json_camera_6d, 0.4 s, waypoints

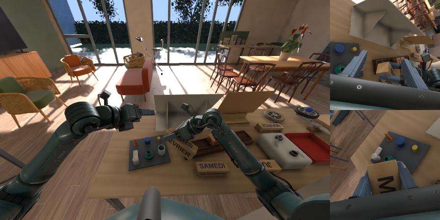R 17 118 503, -73 43 53, 47 -25 85, 48. L -84 25 441, 53 3 85, 80 -35 -49, 73. Base. Camera 584, 0 -79 -61
{"right": {"position": [0.017, 0.118, 0.503], "rotation": [-0.495, -0.868, 0.020, 0.472, -0.250, 0.845], "gripper": 0.048}, "left": {"position": [-0.084, 0.025, 0.441], "rotation": [-0.281, -0.936, 0.212, 0.798, -0.350, -0.491], "gripper": 0.073}, "base": [0.000, 0.000, 0.000]}

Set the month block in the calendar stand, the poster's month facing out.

{"right": {"position": [0.023, 0.037, 0.523], "rotation": [-0.119, -0.972, 0.202, 0.639, 0.080, 0.765], "gripper": 0.038}, "left": {"position": [-0.084, 0.025, 0.441], "rotation": [-0.280, -0.936, 0.211, 0.797, -0.349, -0.493], "gripper": 0.073}, "base": [0.000, 0.000, 0.001]}
